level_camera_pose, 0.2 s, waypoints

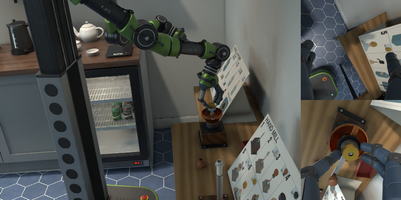R 195 781 1444, 10 99 6, 87 -11 48, 35, tips 0 -27 145, 12 26 147, -12 26 146. L 142 746 2017, 41 91 10, 79 -30 -54, 126, tips 0 75 145, 12 -74 147, -12 -74 147. Base. Camera 974, -5 45 89, 99 10 0
R549695611510599506587489548035t500500500i500500500m500500500 L535687754541591510579470446126t500500500i500500500m500500500 B500500500

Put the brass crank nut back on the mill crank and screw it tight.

R549695611504599510541490591035
